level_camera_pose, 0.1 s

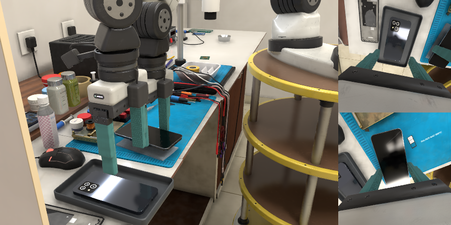R -41 359 682, 1 100 1, 54 -1 84, 75. L -84 306 504, 0 100 0, 42 0 91, 86. Camera 1186, -1 41 91, 100 2 0
R490590420501600501554499584075 L479576376500600500542500591086

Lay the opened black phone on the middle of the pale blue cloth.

R490594420500600501554499584065 L482569375501600500542500591086
